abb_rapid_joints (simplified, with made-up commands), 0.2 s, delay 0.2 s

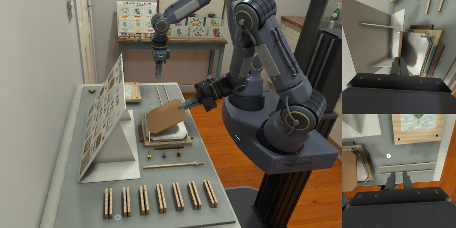R joints -14 21 -22 101 -14 58 2, 443 -277 158, -1 0 -100, -1 -100 0, 20. L joints -45 51 16 132 -114 75 64, 383 -38 128, 88 -2 -47, -47 1 -88, 3. Torso joints 533. Base. Camera 635 825 656, -20 -82 -53, -98 19 7
T_ROB_R: MoveAbsJ [-14.1,21.4,-22.1,101.1,-14.3,57.6,2.0], v10, fine, tool0;
T_ROB_R: g_MoveTo 20.2;
T_ROB_L: MoveAbsJ [-45.3,50.6,15.8,132.0,-113.8,75.1,63.7], v10, fine, tool0;
T_ROB_L: g_MoveTo 2.8;
Set_torso [533.1];
Set_base [0.0,0.0,0.0];

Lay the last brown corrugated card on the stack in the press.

T_ROB_L: MoveAbsJ [-45.2,50.6,15.8,132.0,-113.4,75.2,63.7], v10, fine, tool0;
T_ROB_L: g_MoveTo 0.0;
